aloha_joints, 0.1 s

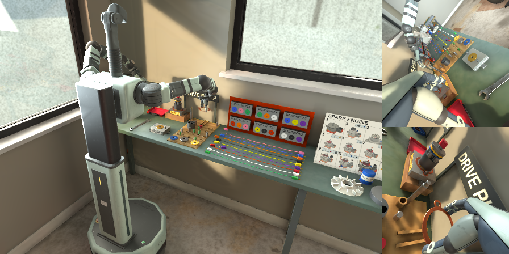R joints 98 36 55 59 27 -29 -93, 647 -248 911, 0 1 -100, 69 72 1, 73, tips 13 -2 105, 20 83 105, 5 84 105, -9 35 51. L joints 132 36 24 90 7 -49 -100, 518 206 1014, 0 0 -100, -7 100 0, 81, tips 13 10 103, 18 -89 104, 3 -89 105, -11 -90 102. Torso joints 756. Base. Camera -927 -934 1638, 79 40 -46, 46 -89 2
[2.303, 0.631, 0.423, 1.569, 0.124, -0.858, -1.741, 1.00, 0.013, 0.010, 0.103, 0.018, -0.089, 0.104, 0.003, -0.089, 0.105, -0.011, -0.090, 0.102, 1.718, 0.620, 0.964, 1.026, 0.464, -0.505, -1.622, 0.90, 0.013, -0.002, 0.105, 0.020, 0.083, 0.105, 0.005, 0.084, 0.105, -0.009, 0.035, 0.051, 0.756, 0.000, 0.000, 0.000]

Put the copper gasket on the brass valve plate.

[2.303, 0.631, 0.423, 1.570, 0.124, -0.856, -1.741, 1.00, 0.013, 0.010, 0.103, 0.018, -0.089, 0.104, 0.003, -0.089, 0.105, -0.011, -0.090, 0.102, 1.833, 0.698, 0.995, 1.265, 0.551, -0.394, -1.569, 0.72, 0.013, 0.006, 0.105, 0.020, 0.079, 0.106, 0.005, 0.081, 0.105, -0.009, 0.035, 0.050, 0.757, 0.000, 0.000, 0.000]
